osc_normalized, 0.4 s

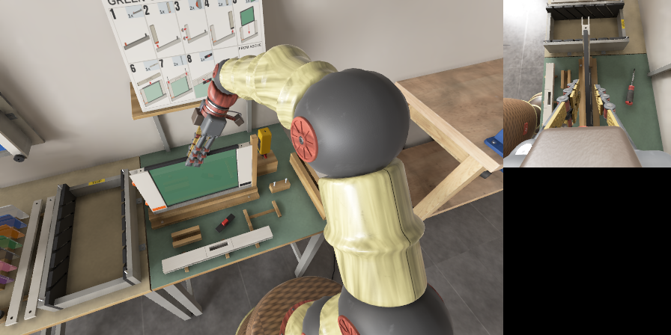R 576 176 286, -1 49 -87, 100 1 0, 30. Base. Head -19 52. Camera 48 168 860, 58 -20 -79, -32 -95 0

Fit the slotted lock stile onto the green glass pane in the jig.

[0.004, -0.064, 0.118, -0.003, -0.009, -0.001, 0.54, 0.000, 0.000, 0.000, 0.000, 0.000]
